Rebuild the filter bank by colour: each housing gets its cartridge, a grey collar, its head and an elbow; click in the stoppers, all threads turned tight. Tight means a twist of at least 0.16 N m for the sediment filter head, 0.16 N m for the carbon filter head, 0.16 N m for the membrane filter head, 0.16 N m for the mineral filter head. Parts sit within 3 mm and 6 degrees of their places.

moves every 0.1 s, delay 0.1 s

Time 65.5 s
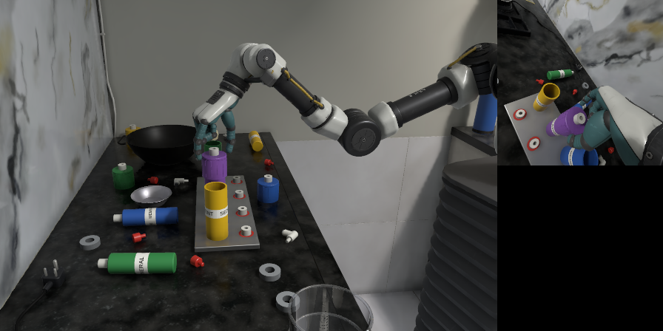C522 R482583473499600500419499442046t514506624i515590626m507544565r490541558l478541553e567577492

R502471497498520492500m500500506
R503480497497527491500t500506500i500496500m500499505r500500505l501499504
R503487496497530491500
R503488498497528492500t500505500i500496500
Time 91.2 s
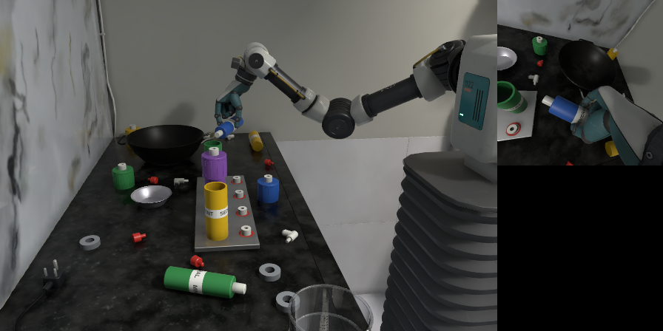C522 R487595560513595473409522534017t516530624i516578625m506545563r490543556l478542551e570586551

R513514491497471505500
R513514491497471505500
R513514491497471505500
R513515490497471506500
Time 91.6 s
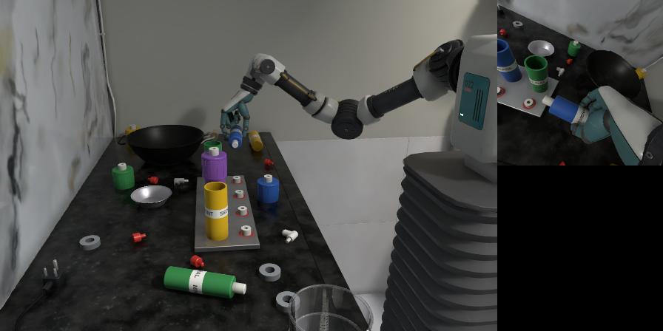C522 R492601556517596476401516494017t516530624i516578625m506545563r490543556l478542551e578588559

R514515490497471505500
R514515490498471505500
R513514491498471505500
R513515490498471506500
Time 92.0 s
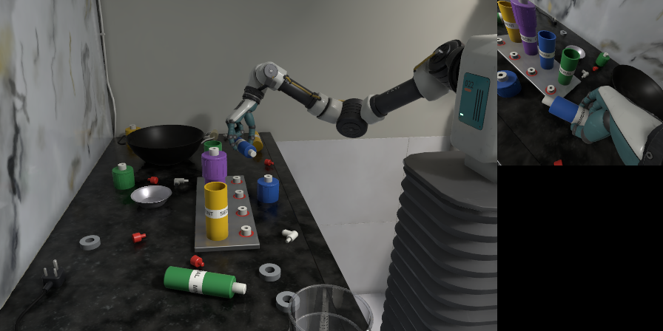C522 R497608553519596480411508455017t516530624i516578625m506545563r490543556l478542551e582589563

R512519491498474505500
R511524492498477504500
R507524495499485502500
R504520497499493501500
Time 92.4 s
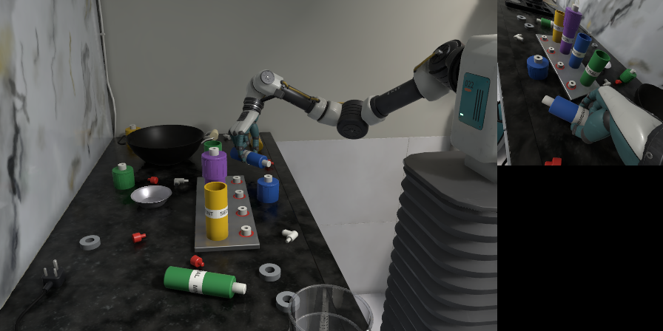C522 R501617550519597484433501426017t516530624i516578625m506545563r490543556l478542551e582590562

R502511498
hold
hold
hold
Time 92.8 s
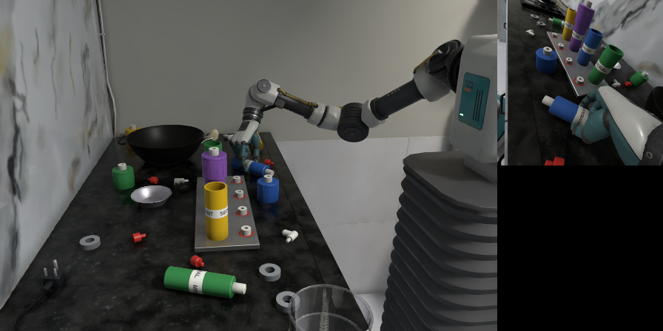C522 R502623549519597485438500421017t516530624i516578625m506545563r490543556l478542551e582591561

hold
Rt501515496i501484498
R501496499t500505499i500495500
Rt500499500i500501500
R501495499t500497500i500503500
R501490500t500495500i500505500
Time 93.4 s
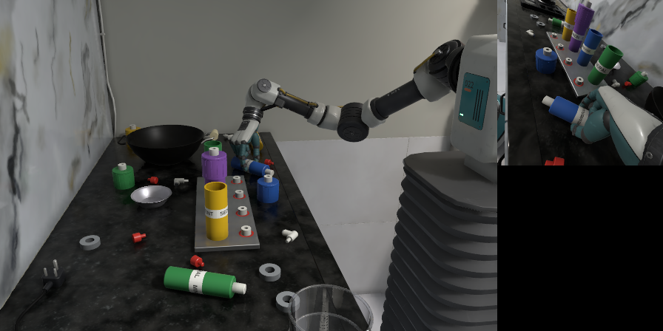C522 R502623549519597485438500422019t515528624i515580626m506545563r490543556l478542551e582591561

R502481501t500484500i500508500m500499505r500498503l500498504
R502469504501502500500t500486500i500504500m500498507r500498506l500499503
R502458509501504500500i500498500m500498507r500498506l501498506
R502448516502507500500t500497500i500495500m500500506r500500502l500500503
